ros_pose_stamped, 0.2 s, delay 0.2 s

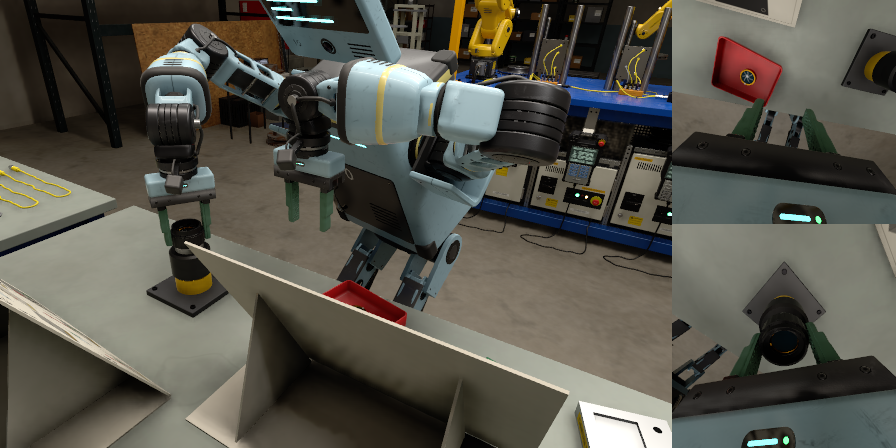R 551 -8 126, 0 1 -100, 96 -29 0, 59. L 415 185 189, -1 0 -100, 25 -97 -1, 55. Base. Camera 861 711 526, -62 -64 -45, -73 69 3
right_pose: {position: {x: 0.5506, y: -0.0082, z: 0.1260}, orientation: {x: -0.802, y: -0.597, z: -0.004, w: 0.003}}
right_gripper: {position: 0.0590}
left_pose: {position: {x: 0.4150, y: 0.1847, z: 0.1887}, orientation: {x: -0.992, y: -0.125, z: 0.003, w: 0.002}}
left_gripper: {position: 0.0550}
base: {forward: 0.0000, left: 0.0000, turn_left: 0.000}

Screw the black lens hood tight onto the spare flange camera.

right_pose: {position: {x: 0.5518, y: -0.0107, z: 0.1270}, orientation: {x: -0.803, y: -0.595, z: -0.003, w: 0.002}}
right_gripper: {position: 0.0690}
left_pose: {position: {x: 0.4152, y: 0.1839, z: 0.1887}, orientation: {x: -0.992, y: -0.125, z: 0.003, w: 0.003}}
base: {forward: 0.0000, left: 0.0001, turn_left: 0.000}
